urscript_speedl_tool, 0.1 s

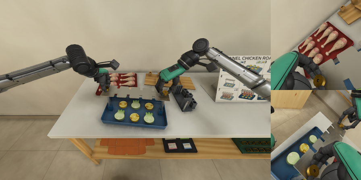R 146 315 350, 1 100 -1, -99 1 -13, 20, tips 14 29 124, 24 65 125, 6 64 125, -10 41 59, -21 39 54. L -151 314 382, 0 100 0, -3 0 -100, 22, tips 16 -28 124, 23 -66 125, 6 -64 125, -10 -40 60, -21 -40 54. Base. Head 0 34. Camera 498, 0 65 76, 100 0 0

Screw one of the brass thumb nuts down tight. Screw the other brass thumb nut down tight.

speedl(in_tool([0.000, 0.000, 0.000, 0.03, -0.02, 1.98]), a=5) # right
rq_move(241) # right
set_thumb([0.000, 0.000, 0.000]) # right
set_index([0.000, 0.000, 0.000]) # right
set_middle([0.000, 0.000, 0.000]) # right
set_ring([0.000, 0.000, 0.000]) # right
set_little([0.000, 0.000, 0.000]) # right
speedl(in_tool([-0.004, 0.001, -0.001, 0.03, 0.00, 1.94]), a=5) # left
rq_move(237) # left
set_thumb([-0.002, -0.011, -0.010]) # left
set_index([0.000, 0.000, 0.000]) # left
set_middle([0.000, 0.000, 0.000]) # left
set_ring([0.000, 0.000, 0.000]) # left
set_little([-0.002, -0.008, -0.012]) # left
set_base([0.000, 0.000, 0.00])
set_head([0.00, 0.00])
